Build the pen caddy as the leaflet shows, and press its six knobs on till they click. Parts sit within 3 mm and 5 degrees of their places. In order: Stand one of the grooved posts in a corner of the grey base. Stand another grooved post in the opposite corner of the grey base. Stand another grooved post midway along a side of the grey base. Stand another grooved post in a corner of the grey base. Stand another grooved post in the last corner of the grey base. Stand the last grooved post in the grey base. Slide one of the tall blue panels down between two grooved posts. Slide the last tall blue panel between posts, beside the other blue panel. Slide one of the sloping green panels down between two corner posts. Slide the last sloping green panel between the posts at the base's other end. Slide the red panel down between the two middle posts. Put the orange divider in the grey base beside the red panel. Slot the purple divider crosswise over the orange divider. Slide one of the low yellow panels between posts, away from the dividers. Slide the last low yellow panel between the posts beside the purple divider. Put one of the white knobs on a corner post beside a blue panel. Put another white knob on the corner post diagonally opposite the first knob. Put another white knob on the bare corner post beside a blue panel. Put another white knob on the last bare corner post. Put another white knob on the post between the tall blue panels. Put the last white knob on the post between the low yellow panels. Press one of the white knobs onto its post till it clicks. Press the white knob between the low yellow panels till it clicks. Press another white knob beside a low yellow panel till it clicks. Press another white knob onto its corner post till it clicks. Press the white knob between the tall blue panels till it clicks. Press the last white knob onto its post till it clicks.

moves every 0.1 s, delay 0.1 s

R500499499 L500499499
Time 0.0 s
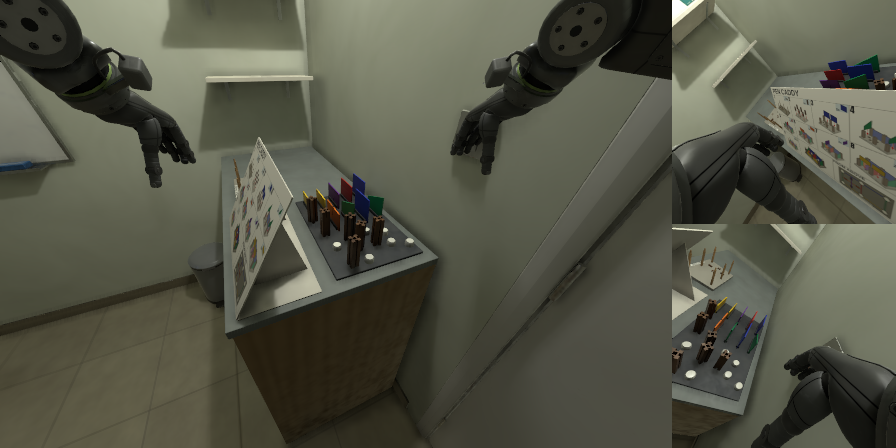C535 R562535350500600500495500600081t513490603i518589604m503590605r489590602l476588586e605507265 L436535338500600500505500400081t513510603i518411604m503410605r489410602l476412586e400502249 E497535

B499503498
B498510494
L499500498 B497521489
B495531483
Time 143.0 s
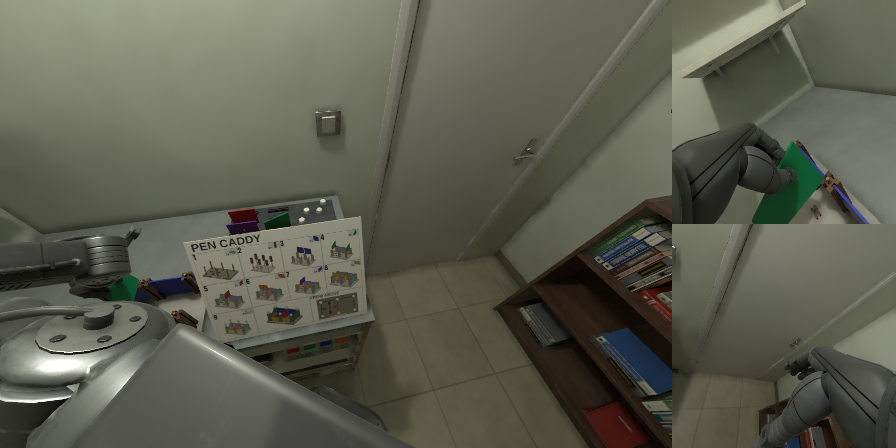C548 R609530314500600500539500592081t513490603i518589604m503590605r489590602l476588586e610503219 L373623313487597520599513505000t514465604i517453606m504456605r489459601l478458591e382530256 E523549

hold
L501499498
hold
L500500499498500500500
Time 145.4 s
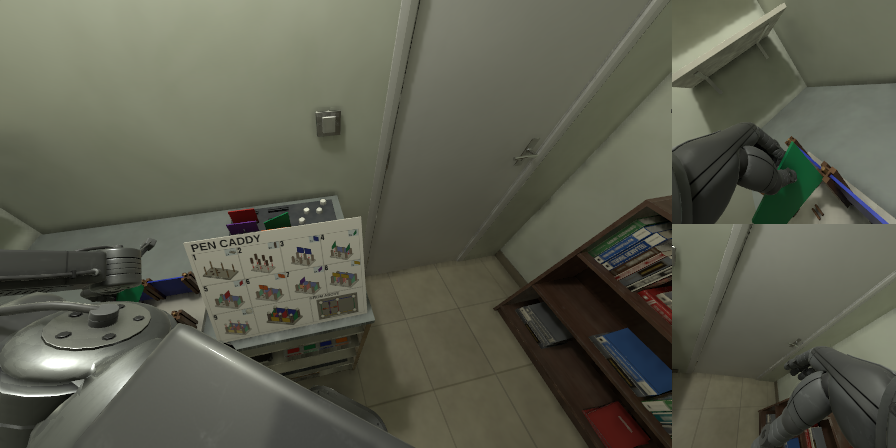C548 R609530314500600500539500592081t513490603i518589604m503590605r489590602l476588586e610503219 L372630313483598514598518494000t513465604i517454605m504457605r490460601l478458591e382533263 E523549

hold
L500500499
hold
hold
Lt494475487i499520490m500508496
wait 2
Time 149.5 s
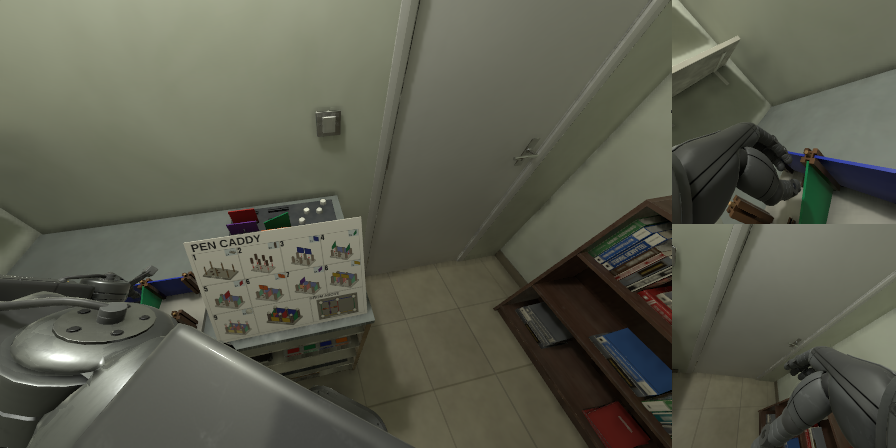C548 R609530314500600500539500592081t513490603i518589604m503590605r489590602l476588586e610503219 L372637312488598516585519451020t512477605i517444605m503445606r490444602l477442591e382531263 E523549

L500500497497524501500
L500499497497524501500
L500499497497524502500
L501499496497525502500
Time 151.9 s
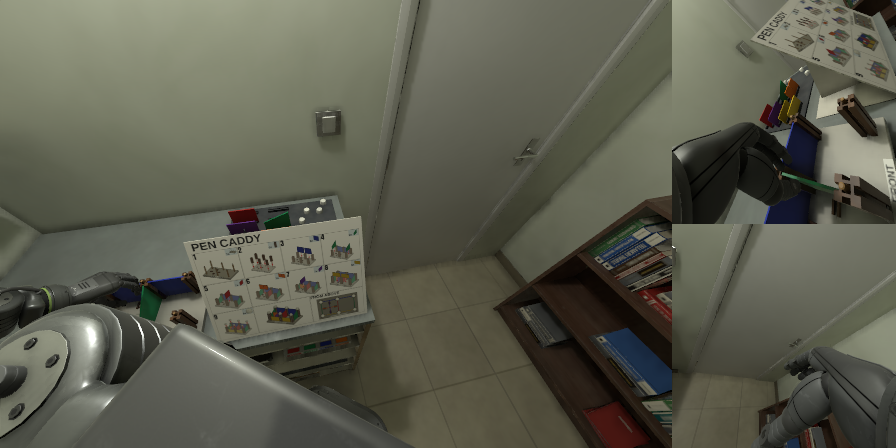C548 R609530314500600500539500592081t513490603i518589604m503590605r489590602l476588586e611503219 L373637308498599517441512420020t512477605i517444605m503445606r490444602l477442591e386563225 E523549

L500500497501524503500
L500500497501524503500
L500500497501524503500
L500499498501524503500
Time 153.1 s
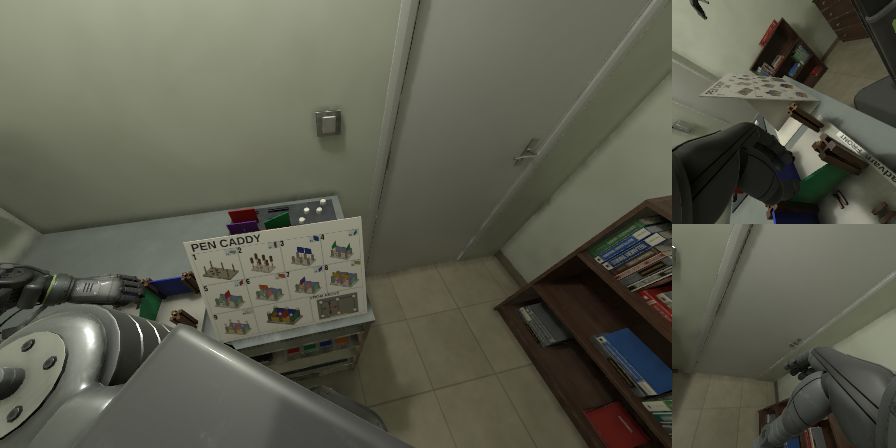C548 R609530314500600500539500592081t513490603i518589604m503590605r489590602l476588586e610503219 L373640307503598520402507482020t512477605i517444605m503445606r490444602l477442591e381563242 E523549

hold
L501501498
hold
hold
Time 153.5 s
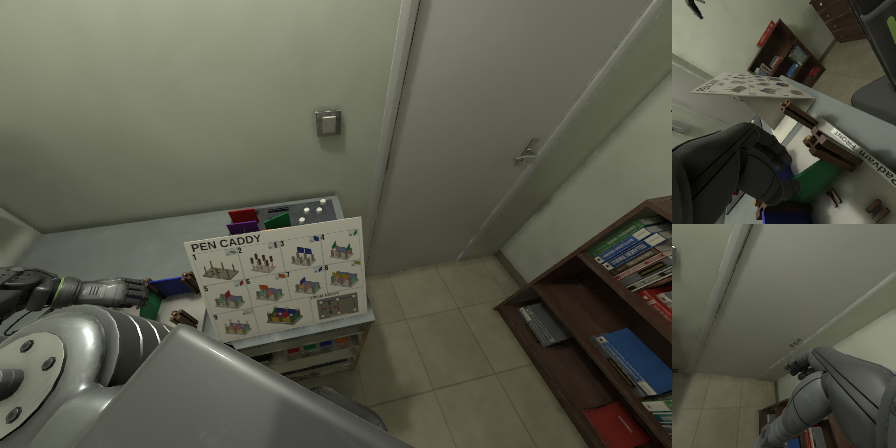C548 R609530314500600500539500592081t513490603i518589604m503590605r489590602l476588586e611503219 L373644307503598520402506483020t512477605i517444605m503445606r490444602l477442591e380563244 E523549

L501504499501501500500
L500508499
L500514499
L500516499
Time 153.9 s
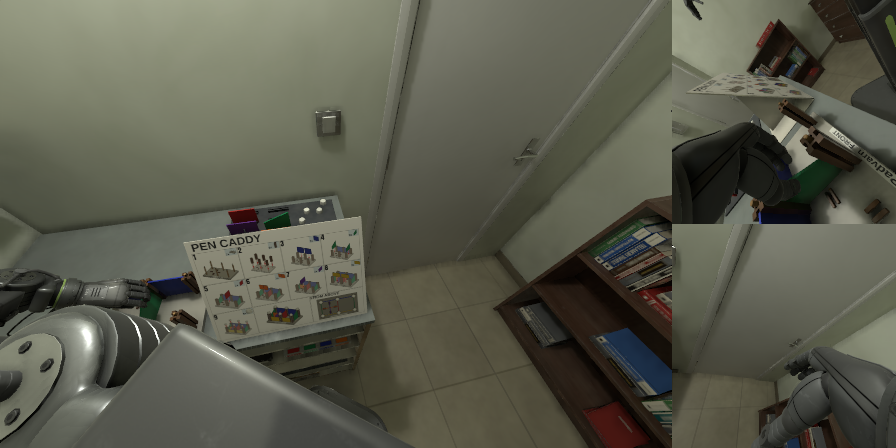C548 R609530314500600500539500592081t513490603i518589604m503590605r489590602l476588586e611503219 L373645307503598521402507484020t512477605i517444605m503445606r490444602l477442591e380564244 E523549

L501515499
L501511499501500500500
L501506499
hold
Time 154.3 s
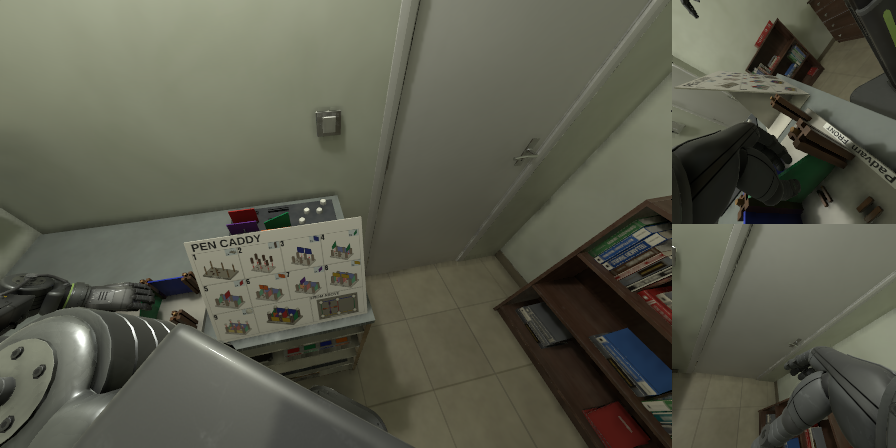C548 R609530314500600500539500592081t513490603i518589604m503590605r489590602l476588586e611503219 L373650307503598521402507484020t512477605i517444605m503445606r490444602l477442591e381567246 E523549

L500500499500500500500
hold
hold
hold
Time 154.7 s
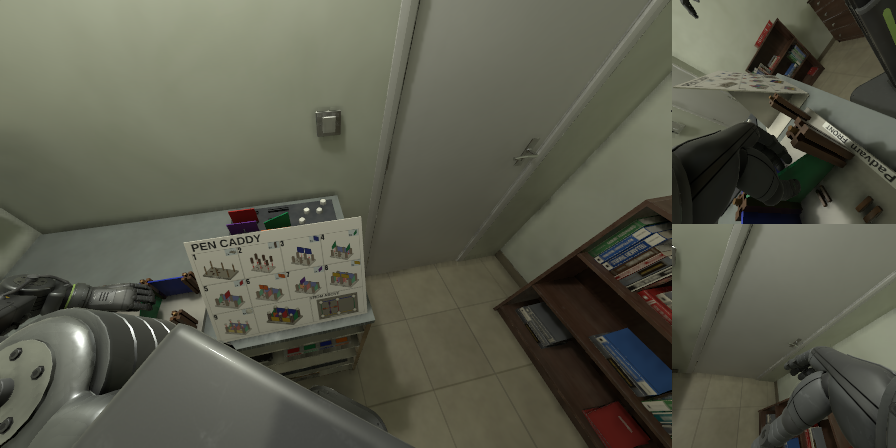C548 R609530314500600500539500592081t513490603i518589604m503590605r489590602l476588586e611503219 L373651307503598521402507484020t512477605i517444605m503445606r490444602l477442591e381568246 E523549

L501500499t500494500i500505500m500506500r499505500l500505500
hold
Li500506500m500506500r500505500l500505500
L500500498t500495500i500506500m500506500r500505500l500505500
Lt500495500i500506500m500506500r500505500l500504500
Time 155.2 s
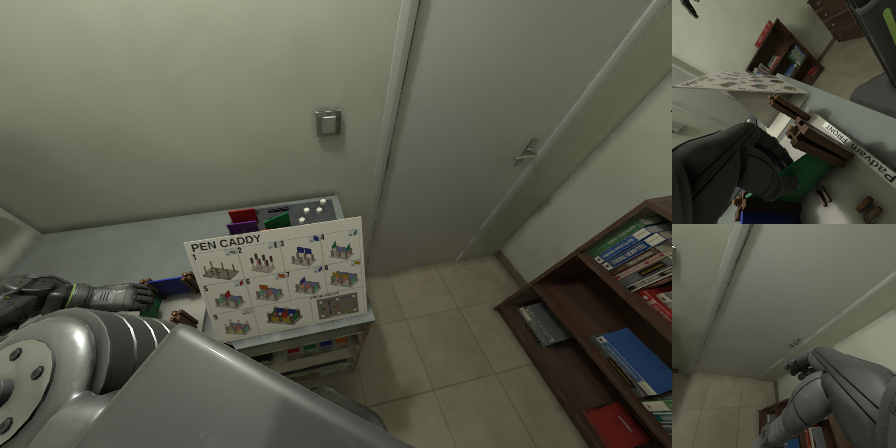C548 R609530314500600500539500592081t513490603i518589604m503590605r489590602l476588586e611503219 L373651307503598521402507484009t512472605i517449606m503450606r489449602l477447591e381568246 E523549

Li500506500m500506500r500505500l500505500
Lt500495500i500506500m500505500r500506500l500505500
Lt501493497i500504498m501503498r500507500l500508500
L500499499t502481492i499509495m501505496
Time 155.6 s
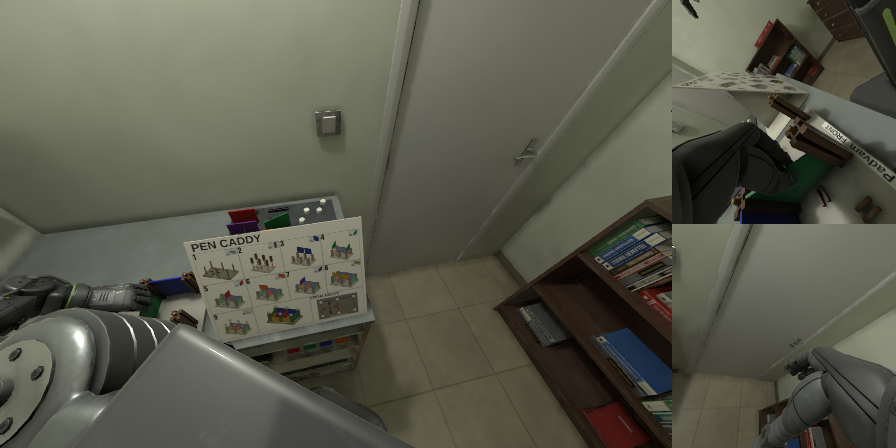C548 R609530314500600500539500592081t513490603i518589604m503590605r489590602l476588586e610503219 L373651307503598521402507484001t512469605i518454606m503455607r489454602l477452592e381568246 E523549

L500497499t504470484i499514492m501508494r501505498
L500489499t505468482i499515492r502507497l502502499
L500478499i500516493m500509496l502502499
L500463498t504470483e499481487
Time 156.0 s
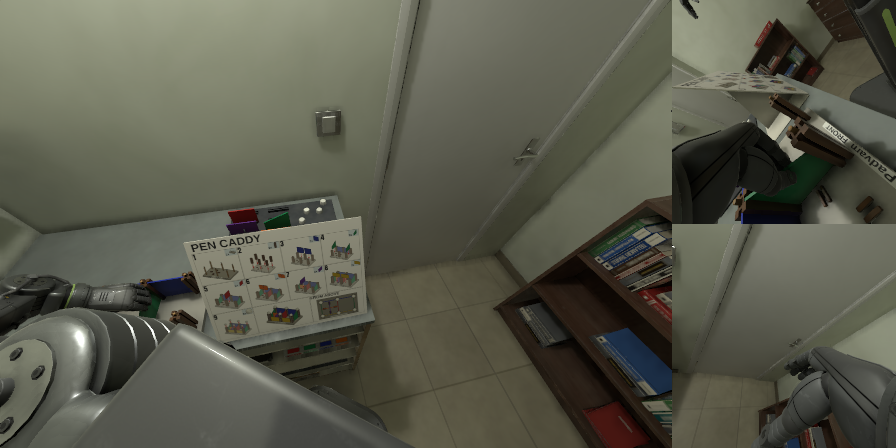C548 R609530314500600500539500592081t513490603i518589604m503590605r489590602l476588586e611503219 L373650307503598521401507484000t513467604i516456605m503456605r489456603l476457592e381567246 E523549

L500449498r501507496
L500439498i501516492r501508496e499462485
L501434498e501452490
L505437499e502450492
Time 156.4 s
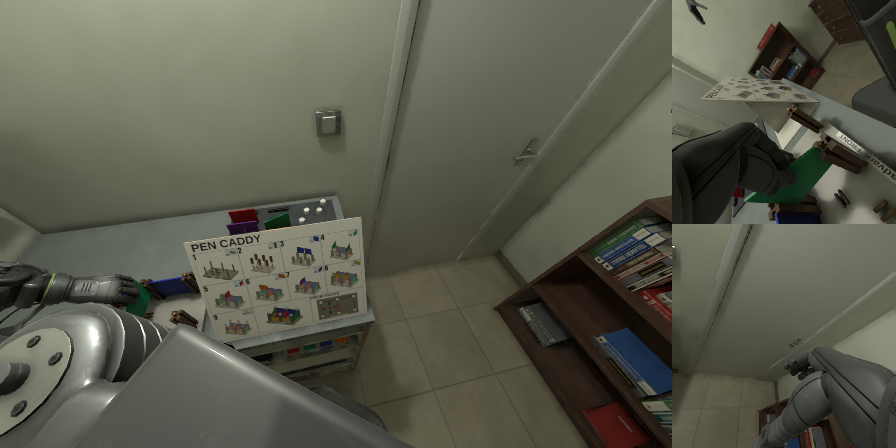C548 R609530314500600500539500592081t513490603i518589604m503590605r489590602l476588586e611503219 L373636307503598521401506484000t512467604i515456605m501456605r489457603l476456592e380559241 E523549

L513443501500502499500e504453495
L528459505500504499500i499518491m502507496r501503498e504465497
L543477509500507500500
L556492511500508500500
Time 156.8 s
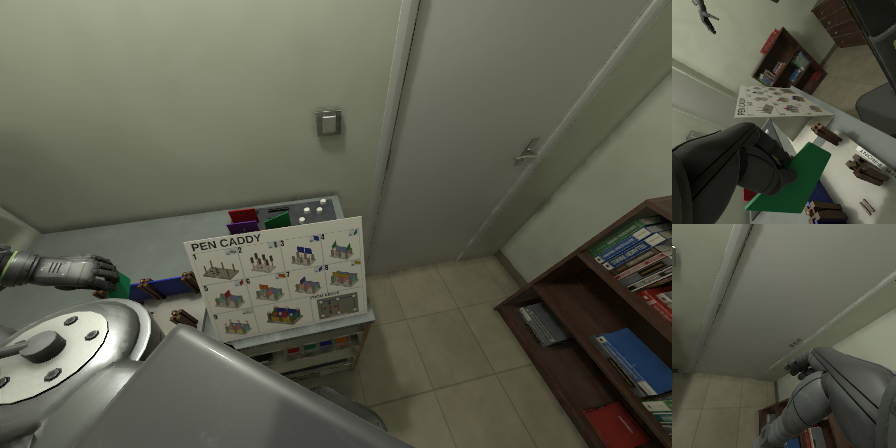C548 R609530314500600500539500592081t513490603i518589604m503590605r489590602l476588586e611503219 L376617307503598521401506486000t514466604i517454606m502458605r489461601l478459591e381543240 E523549

L561502512500509500500t501472484r500502499
L553512510500508499500
L540520507500506499500
L523523503
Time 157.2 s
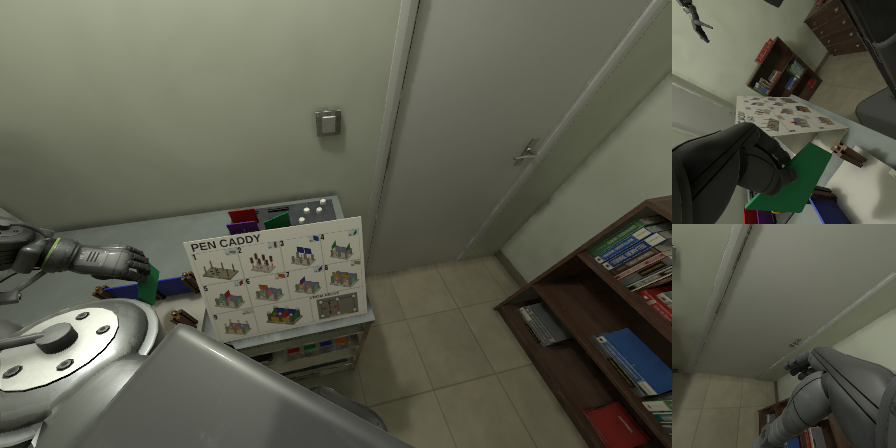C548 R609530314500600500539500592081t513490603i518589604m503590605r489590602l476588586e610503219 L394617311505598520400506495000t514466604i518454606m502457605r489460601l478459591e381539241 E523549

L511521501501502499500
L504514499
hold
L501502498500500500500t500472484r501502499
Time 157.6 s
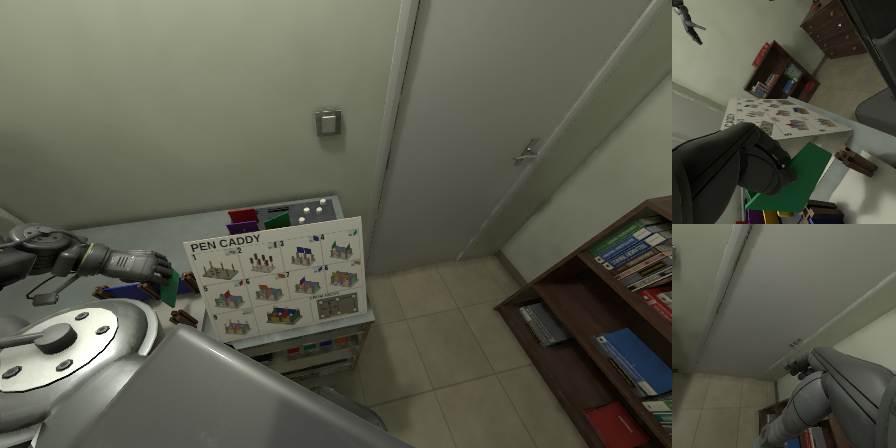C548 R609530314500600500539500592081t513490603i518589604m503590605r489590602l476588586e610503219 L400624312506598520400507498000t514466604i518454606m502457605r489460601l478459591e380541245 E523549

hold
hold
hold
L500501499502503501500
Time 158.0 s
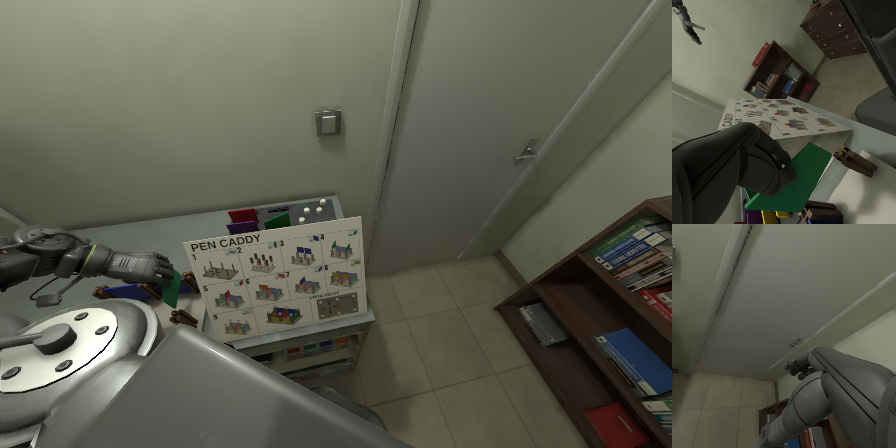C548 R609530314500600500539500592081t513490603i518589604m503590605r489590602l476588586e610503219 L400624312506598520400507498000t514466604i518454606m502457605r489460602l478459591e380542245 E523549

L500502498503506501500e499507500
L500502498504508501500t499472484m502507496
L500502498503508501500
L500503498502506501500
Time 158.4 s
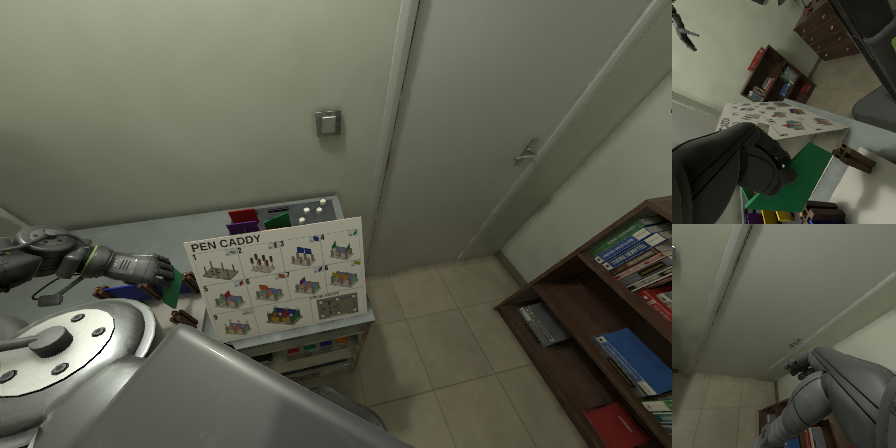C548 R609530314500600500539500592081t513490603i518589604m503590605r489590602l476588586e610503219 L400625312507597523400506505000t514466604i518454606m503457605r489460602l478459591e380543245 E523549

L500503498502504501500
L500504498
L500505498
L500506499
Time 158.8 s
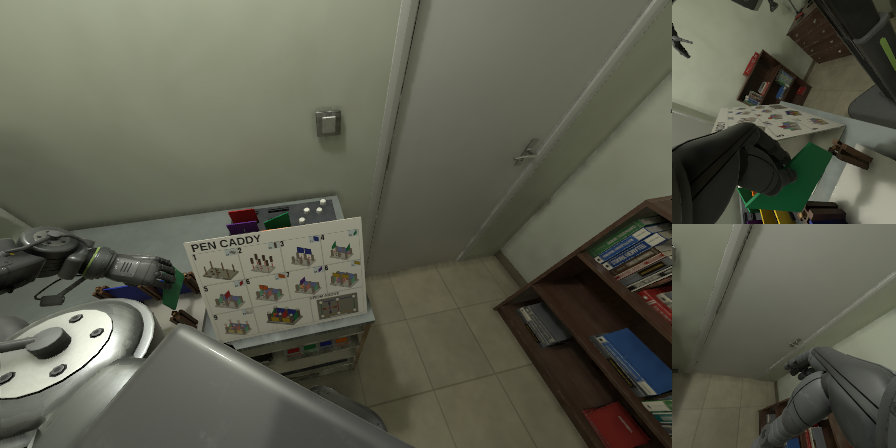C548 R609530314500600500539500592081t513490603i518589604m503590605r489590602l476588586e611503219 L400627312507597524401505509000t514466604i518454606m504457605r489459602l478459591e380544246 E523549

L501506499
L501505497t498472485i498519490m500507496
L501503495499500500500
L500503498496500499500
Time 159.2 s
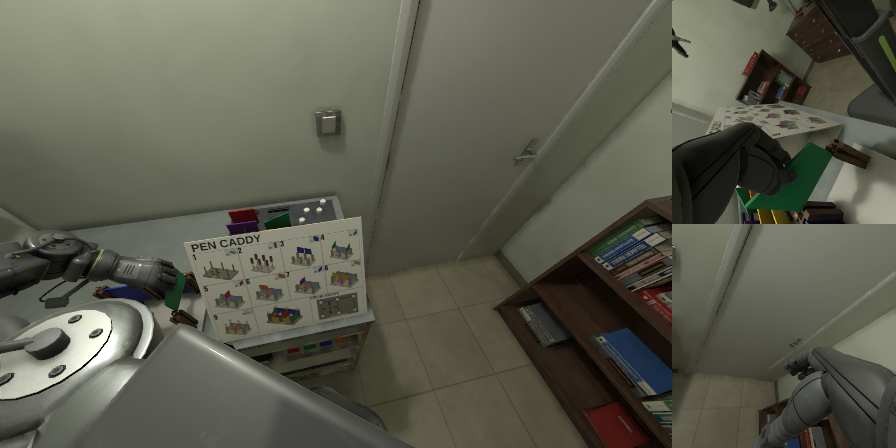C548 R609530314500600500539500592081t513490603i518589604m503590605r489590602l476588586e611503219 L400629312507597524401505509000t514466604i518454606m504457605r489459602l478459591e380545246 E523549

L500503501494500499500
L500503503494500499500
hold
hold
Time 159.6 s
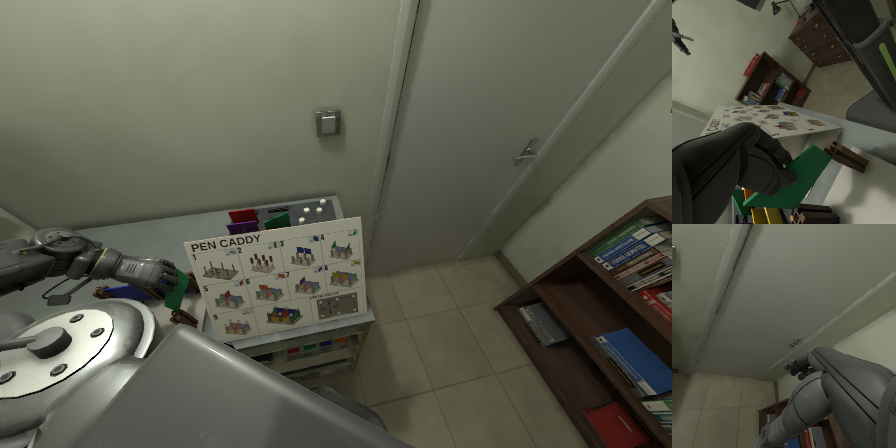C548 R609530314500600500539500592081t513490603i518589604m503590605r489590602l476588586e610503219 L400630312508598519401506509000t513467604i519455605m503457605r489459602l478459591e379545249 E523549

hold
hold
hold
hold
L500495499
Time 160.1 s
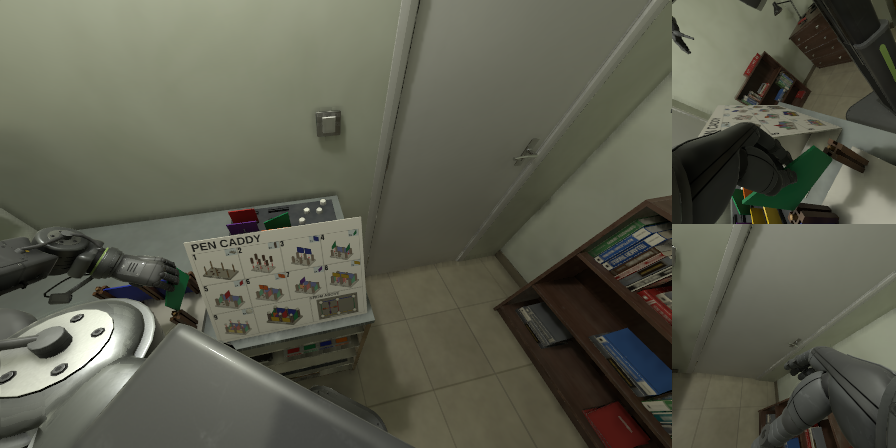C548 R609530314500600500539500592081t513490603i518589604m503590605r489590602l476588586e610503219 L400630313508598518401506509000t513467604i519455605m503457605r489459602l478459591e379545250 E523549

L500490499t499471484i497518491m501506497
L500487498
L500486498
L500489498
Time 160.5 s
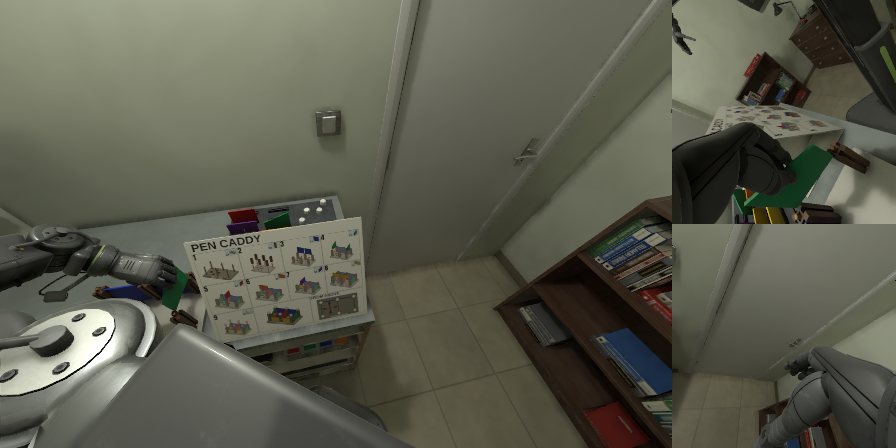C548 R609530314500600500539500592081t513490603i518589604m503590605r489590602l476588586e611503219 L400627312508598518401506509000t513466604i518455605m504457605r489459602l478459591e380544249 E523549

hold
hold
Lm500506497r501504498
hold
hold
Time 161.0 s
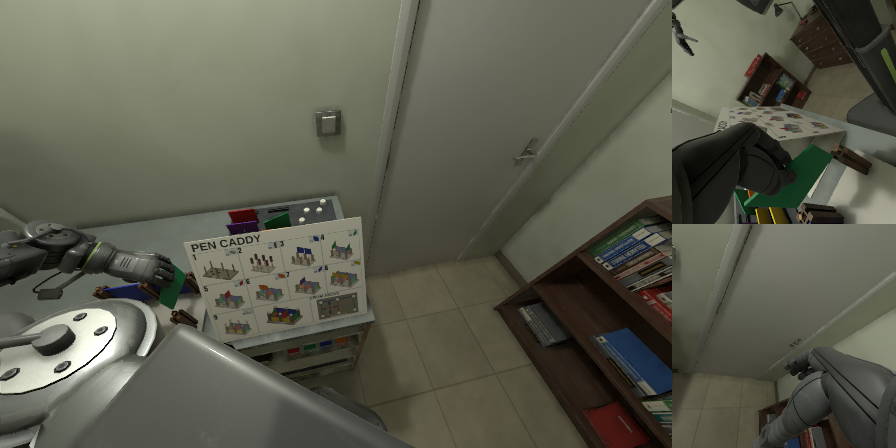C548 R609530314500600500539500592081t513490603i518589604m503590605r489590602l476588586e611503219 L400625312508598518401506509000t513466604i518455605m504457605r489459602l478459591e380543249 E523549

L501500498501497501500
L502501498503495503500
L502501497503493504500
L502502497503493503500
L501502497503494503500
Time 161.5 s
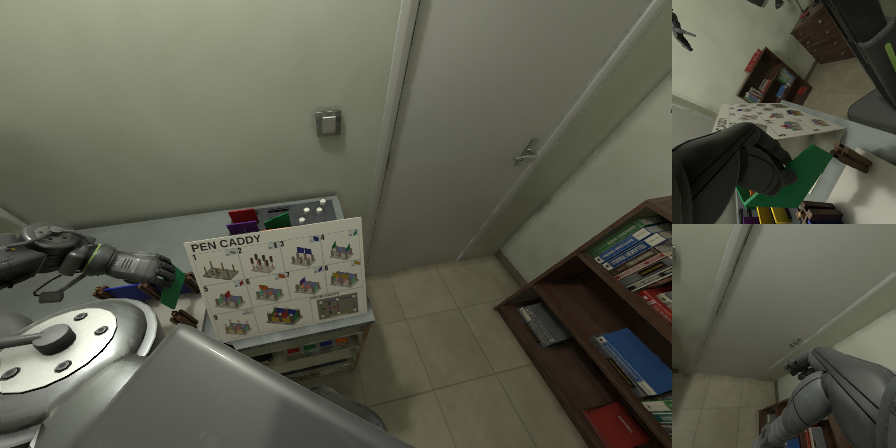C548 R609530314500600500539500592081t513490603i518589604m503590605r489590602l476588586e611503219 L400626312505598520400504505000t513466604i518455605m504457605r489459602l478459591e380542247 E523549

L501503498
L501504499
L501505499
L501506499e499505501
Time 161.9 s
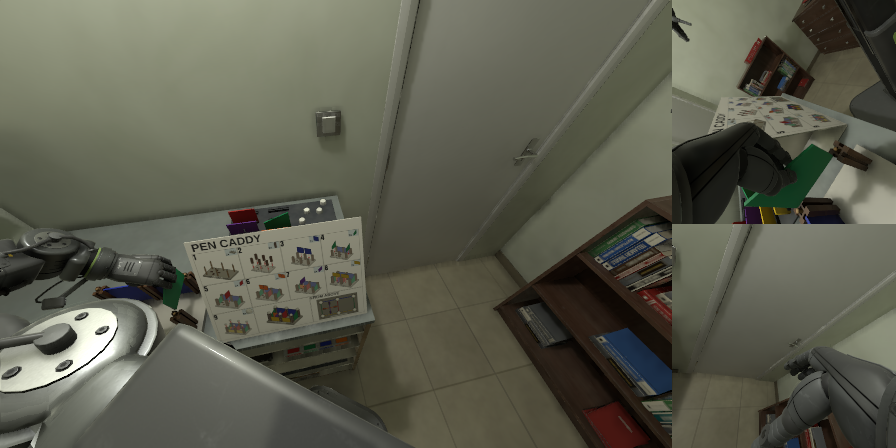C548 R609530314500600500539500592081t513490603i518589604m503590605r489590602l476588586e610503219 L400627312501597523400501500000t513466604i518455605m504457605r489459602l478459591e380542245 E523549

L500506498e499506501
L501504497e500503497
L501503496500499500500
L501503498497499499500
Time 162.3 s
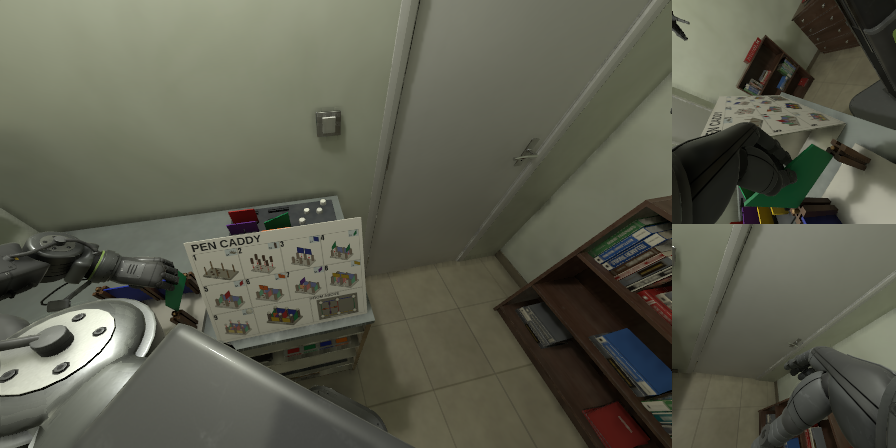C548 R609530314500600500539500592081t513490603i518589604m503590605r489590602l476588586e611503219 L400629312501597523400501500000t513466604i518455605m504457605r489459602l478459591e380543245 E523549

L500503501494500499500
L500503503494500499500
hold
L500500500498500500500t498471484m500505498r501505497
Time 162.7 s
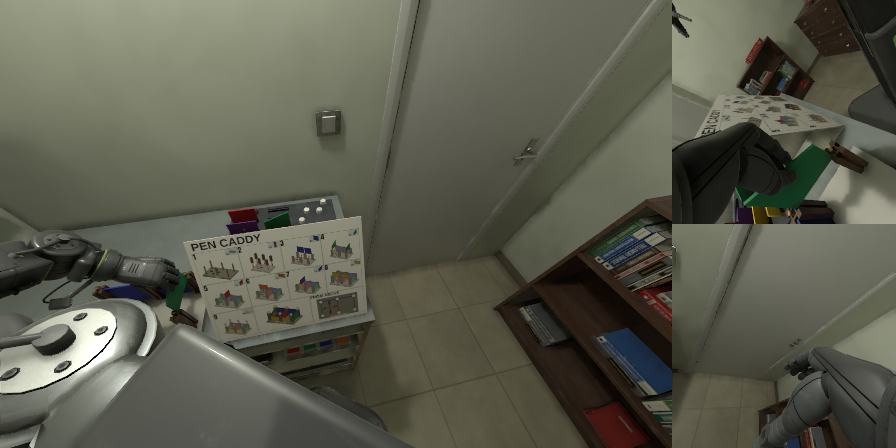C548 R609530314500600500539500592081t513490603i518589604m503590605r489590602l476588586e610503219 L400630312502598518400502499000t513466604i518455605m504457605r489459602l478459591e380543248 E523549

hold
L500499498
hold
L500505499t498475487i498516492r501504498
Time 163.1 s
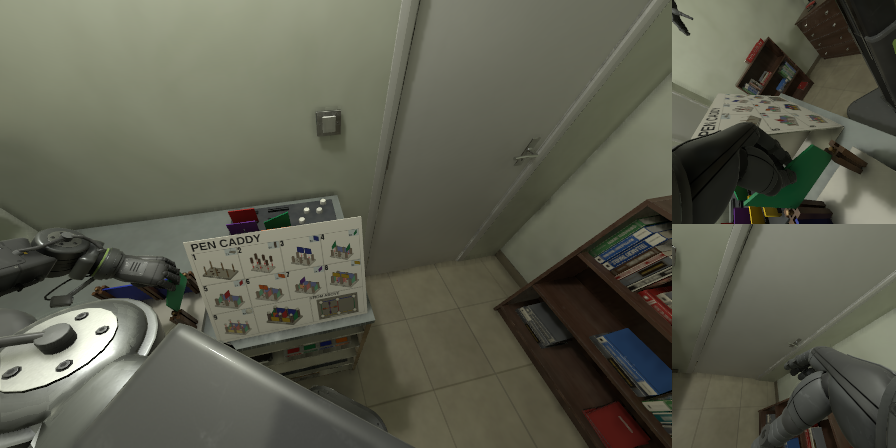C548 R609530314500600500539500592081t513490603i518589604m503590605r489590602l476588586e610503219 L400630312502599516400502499000t513466604i518455605m503456605r489459602l478459591e380543249 E523549

L500514500500501499500t497477489i498515493m500504498
L500525500t497479490
L500533499t496480491i497513494m500503499r501504498
L500538499499500500500i494513494r501503499
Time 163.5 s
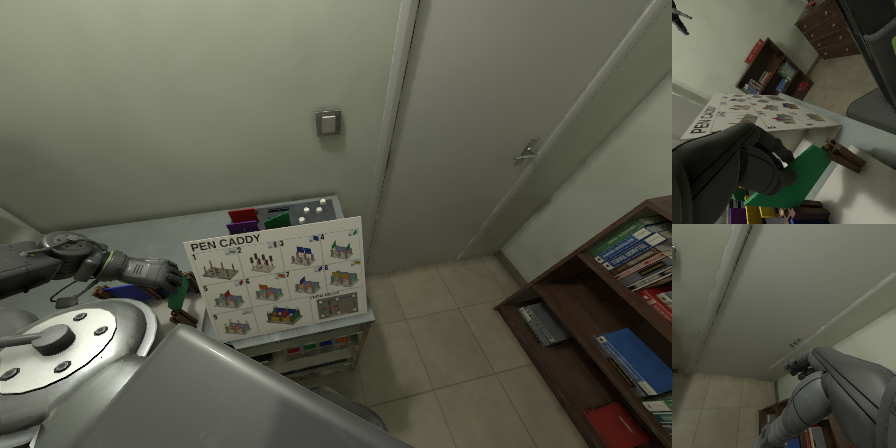C548 R609530314500600500539500592081t513490603i518589604m503590605r489590602l476588586e610503219 L400634313503599516400503500000t513467604i523455605m503457605r490459602l478459591e379545251 E523549

L500539498t496480491m501502499r500502499e498521519
L500535499e499520516
L500527499t497481492e499515513
L501518499m500502499l500499500
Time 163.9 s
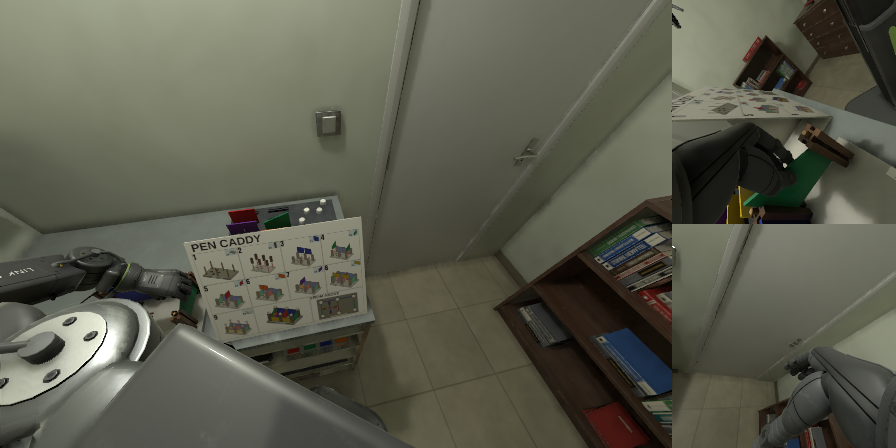C548 R609530314500600500539500592081t513490603i518589604m503590605r489590602l476588586e611503219 L400647313503599515400504499000t512467604i520455605m504456605r490459602l478459591e379551257 E523549

L501509499
hold
Lt498481492
hold
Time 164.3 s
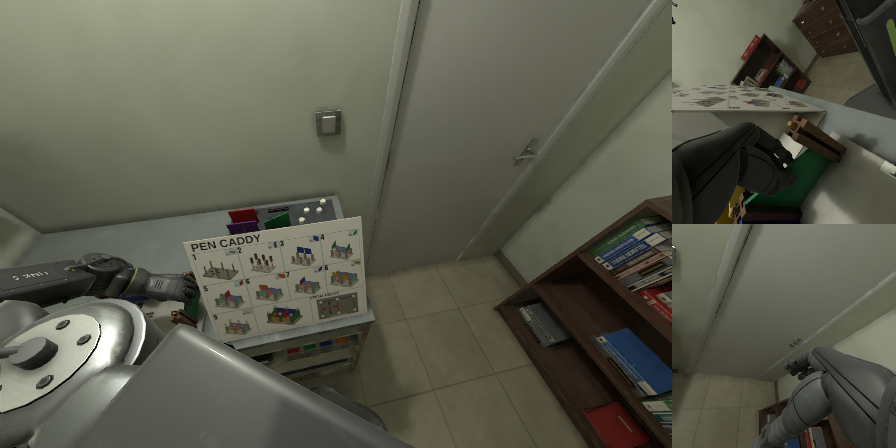C548 R609530314500600500539500592081t513490603i518589604m503590605r489590602l476588586e610503219 L400651313503599515400503499000t512468604i520455605m503456605r489459602l478458591e379553260 E523549

hold
Lt499490496i498507497m500501499r501501499
L501499499t499500500i500500501m500501500r500500501
Lt500501500i500499500m500499500r500499500l500499500
Lt500501500i500498500m500498500r500498500l500498500
Lt500501500i500498499m500497500r500497499l500497500
Lt500502499i501497499m500496500r500496500l500496500
Lt500508500i500492500m500490500r500489500l500492500
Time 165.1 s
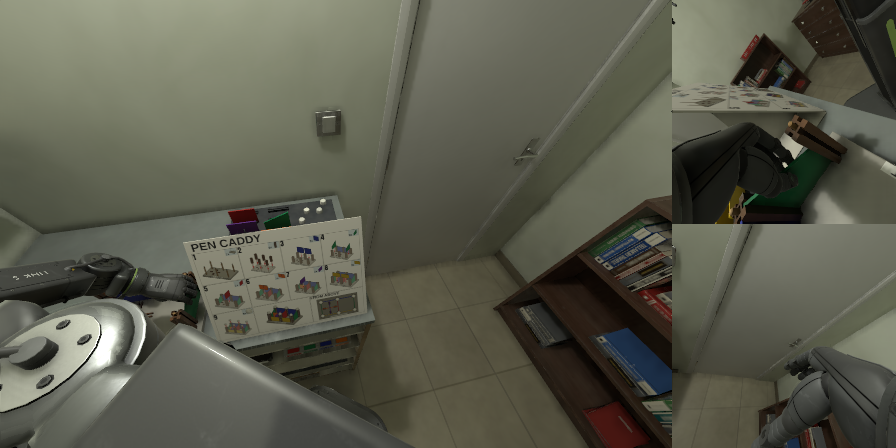C548 R609530314500600500539500592081t513490603i518589604m503590605r489590602l476588586e610503219 L400651313503599515400503499004t512470605i520453606m503455605r490457602l477456591e379553260 E523549

Li499492500m500491500r500488501l499492501
Lt500505500l499490501
Li498498500l500493500
Li498499500l500495500
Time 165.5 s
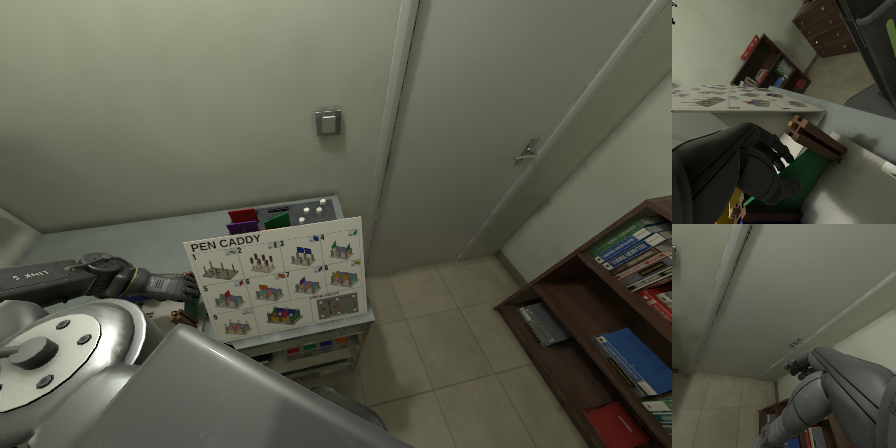C548 R609530314500600500539500592081t513490603i518589604m503590605r489590602l476588586e610503219 L400651313503599515400503500019t512477605i520445605m503445605r490445602l477447592e379553260 E523549

hold
Le500497503
Re500498500 Le501490511
Re499498500 Le502484519
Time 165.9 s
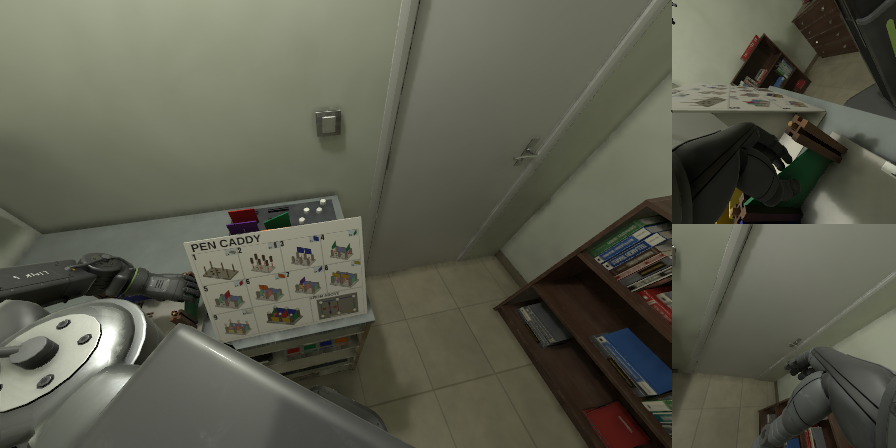C548 R609530314500600500539500592081t513490603i518589604m503590605r489590602l476588586e610503219 L400651313503599515400503500020t512477604i518444605m503445605r490444602l477442592e379554260 E523549

Le503483522
Le504484523
Le505484523
Le505487521
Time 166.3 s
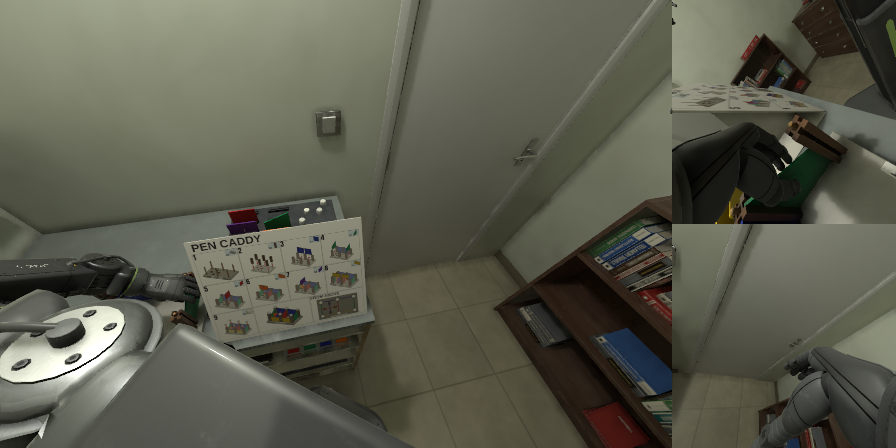C548 R609530314500600500539500592081t513490603i518589604m503590605r489590602l476588586e610502219 L400651313503599515400503500020t512477604i518444605m503445605r490444602l477442592e380548266 E523549

Le505489519
Le506489520
Le506490519
hold
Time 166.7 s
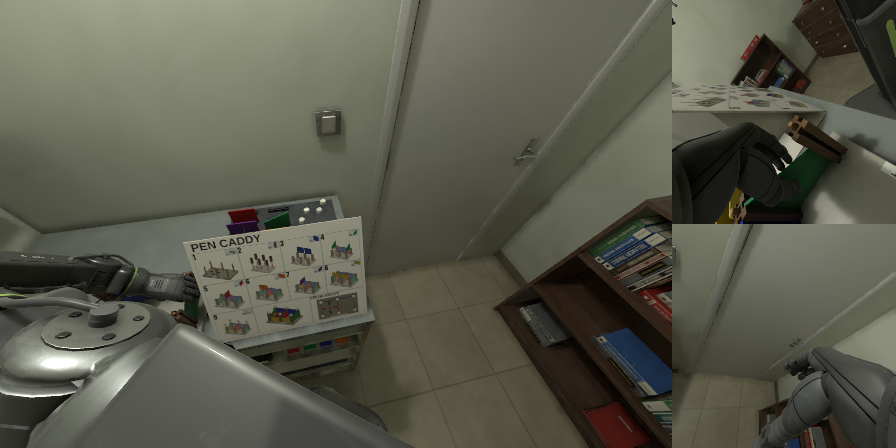C548 R609530314500600500539500592081t513490603i518589604m503590605r489590602l476588586e610502219 L400651313503599515400503500020t512477604i518444605m503445605r490444602l477442592e381544273 E523549

hold
hold
hold
hold
L500489498501500500500
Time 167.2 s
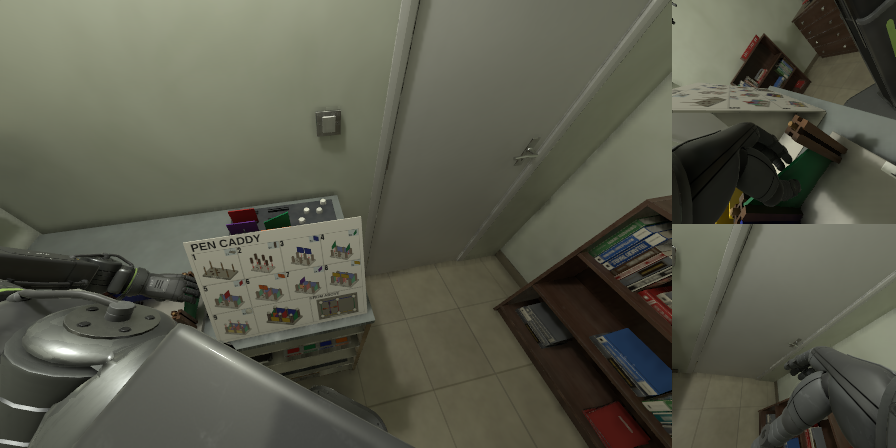C548 R609530314500600500539500592081t513490603i518589604m503590605r489590602l476588586e610502219 L400651313503599515400503499020t512477604i518444605m503445605r490444602l477442592e382542276 E523549

L499477498
L498465499501498500500
L496459502500495500500
L493466509500489499500
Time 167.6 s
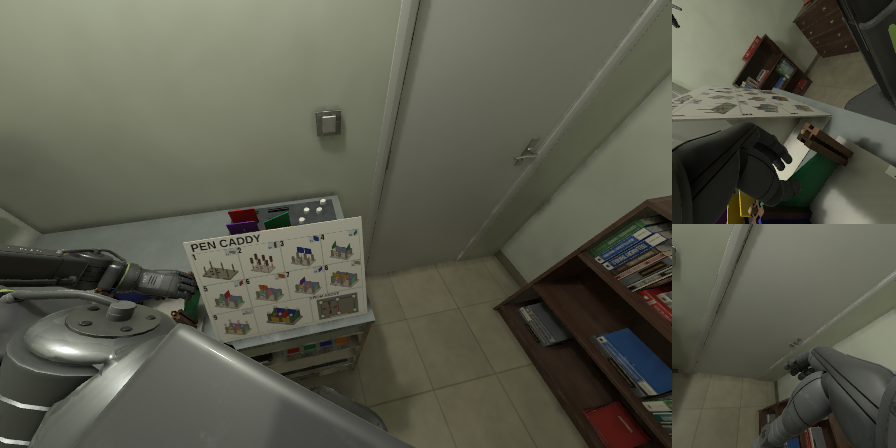C548 R609530314500600500539500592081t513490603i518589604m503590605r489590602l476588586e610502219 L400644312503599516400503498020t512477604i518444605m503445605r490444602l477442592e382538273 E523549

L490477515499484499500
L488488520499479498500
L486493523499477498500
L485495524500475497500
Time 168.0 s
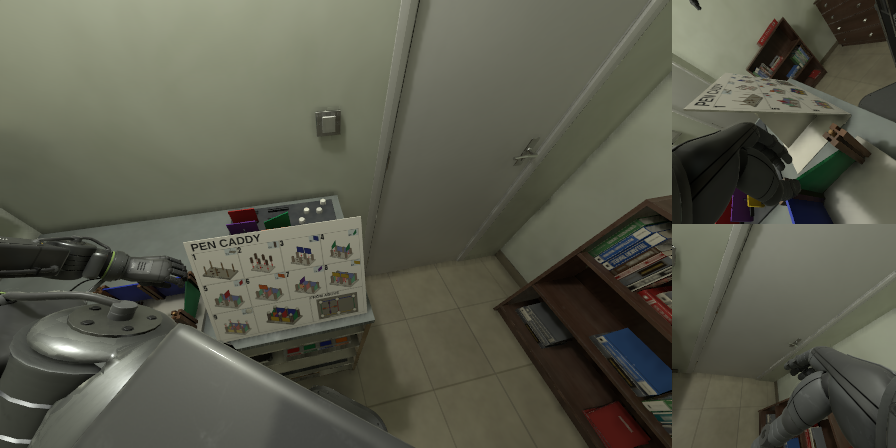C548 R609530314500600500539500592081t513490603i518589604m503590605r489590602l476588586e610502219 L396636318501599515402504480020t512477604i518444605m503445605r490444602l477442592e383532270 E523549

L485496524500475498500
L485496523500475498500
L486496523500476498500
L486496523500476498500
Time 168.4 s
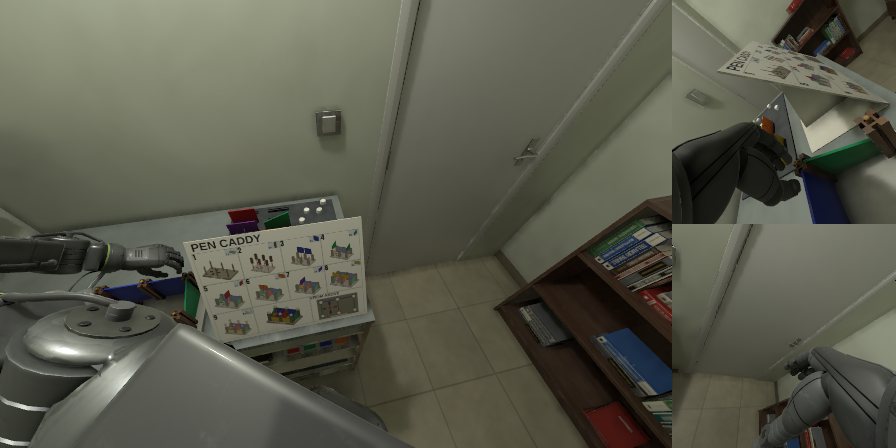C548 R609530314500600500539500592081t513490603i518589604m503590605r489590602l476588586e610502219 L391635326500599514412506454020t512477604i518444605m503445605r490444602l477442592e383533270 E523549

L486496524500475498500
L486496524500475498500
L485496523500475498500
L485496523499476498500
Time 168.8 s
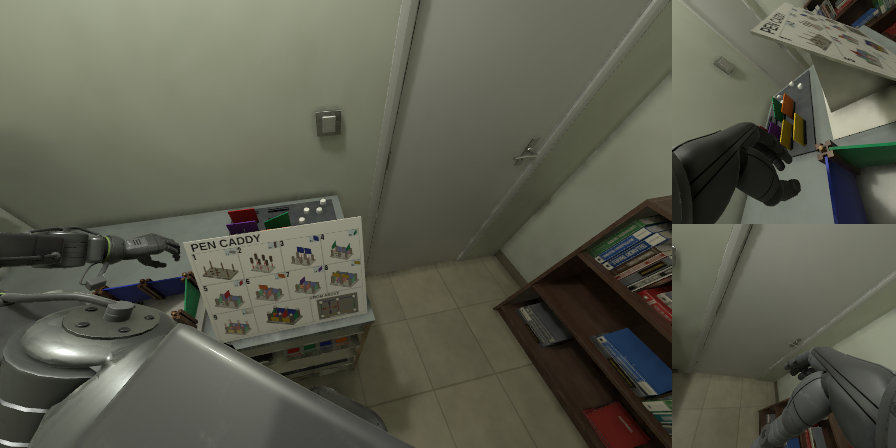C548 R609530314500600500539500592081t513490603i518589604m503590605r489590602l476588586e610502219 L386634334498599513428508431020t512477604i518444605m503445605r490444602l477442592e383534270 E523549

L486496523499476498500
L486496523500475498500
L487496523500475498500
L489496523500475498500
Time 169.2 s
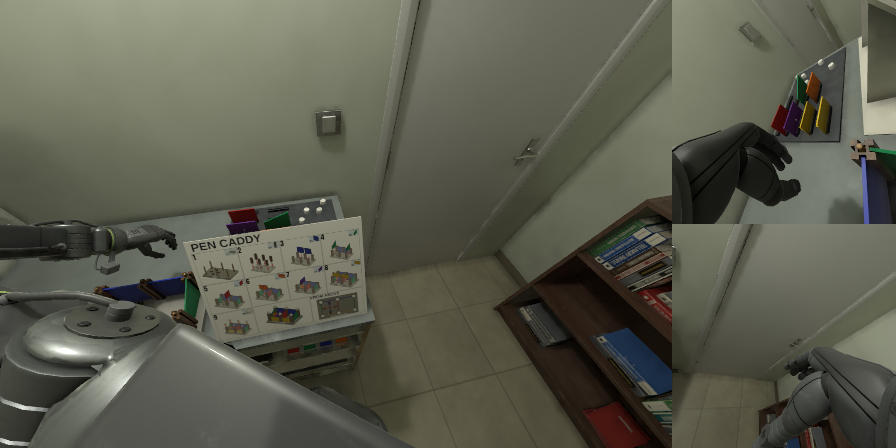C548 R609530314500600500539500592081t513490603i518589604m503590605r489590602l476588586e610502219 L381633342497599512450509414020t512477604i518444605m503445605r490444602l477442592e383535272 E523549

L493496523500476498500
L498496523500476498500
L502496522500475498500
L508497522500475498500
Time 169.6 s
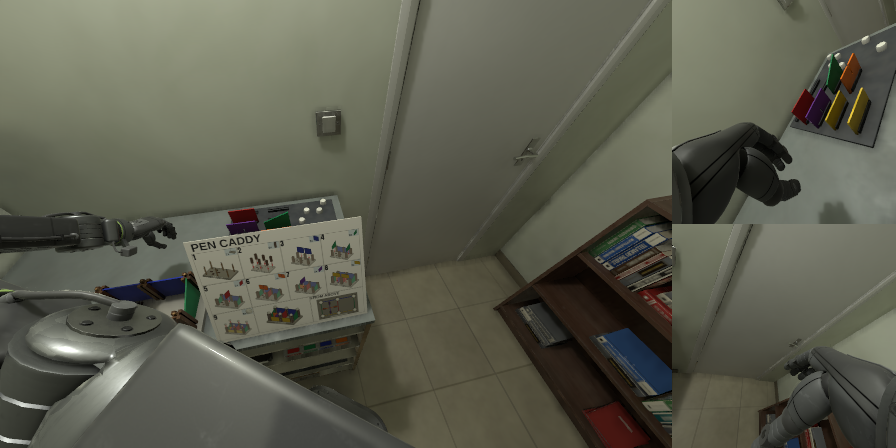C548 R609530314500600500539500592081t513490603i518589604m503590605r489590602l476588586e610502219 L379632350497599510476509403020t512477604i518444605m503445605r490444602l477442592e383536274 E523549

L512497522501475498500
L518497521501476498500
L522497521501476498500
L528497521501476499500
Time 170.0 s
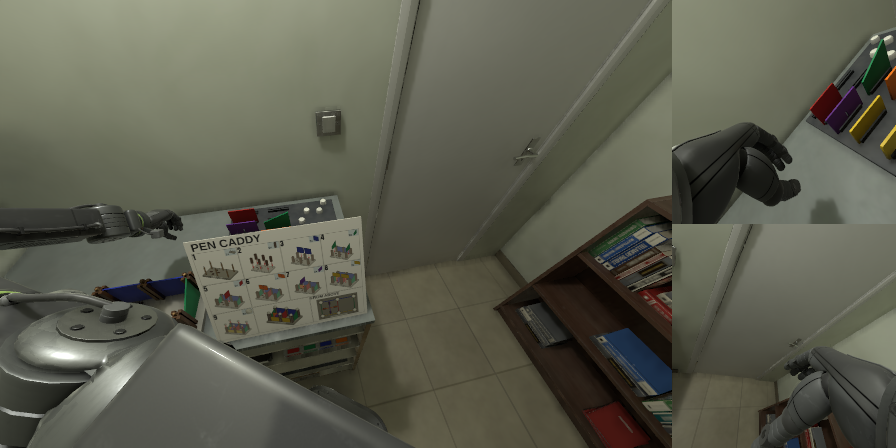C548 R609530314500600500539500592081t513490603i518589604m503590605r489590602l476588586e610502219 L383632357497600509504509401020t512477604i518444605m503445605r490444602l477442592e383539275 E523549

L533497521501475499500
L537498520501476499500
L538498518501477499500
L533498514501482499500
